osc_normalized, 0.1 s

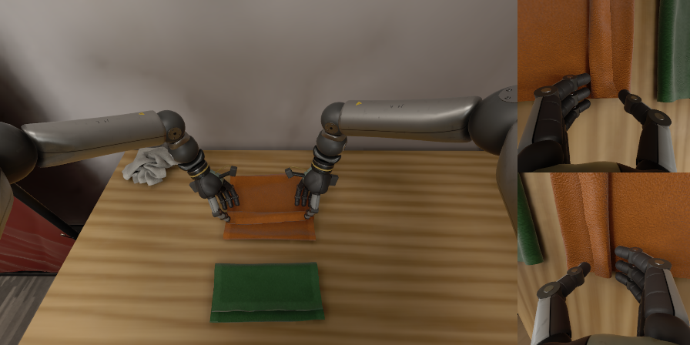R 526 -148 825, -27 17 -95, 96 2 -27, 37, tips 0 -29 145, 23 25 147, 0 26 146, -23 25 147. L 514 95 833, -26 -44 -86, -96 7 26, 43, tips 0 32 145, 23 -28 147, 0 -29 147, -23 -28 147. Base. Head 0 49. Camera 134 0 1444, 66 0 -75, 0 -100 0

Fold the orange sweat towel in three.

[0.040, 0.000, 0.000, -0.013, -0.030, -0.007, 0.33, 0.000, 0.000, 0.000, 0.000, 0.000, 0.000, 0.000, 0.000, 0.000, 0.000, 0.000, 0.000, 0.038, 0.000, -0.002, 0.032, -0.029, -0.002, 0.33, 0.000, 0.000, 0.000, 0.000, 0.000, 0.000, 0.000, 0.000, 0.000, 0.000, 0.000, 0.000, 0.000, 0.000, 0.000, 0.000, 0.000]
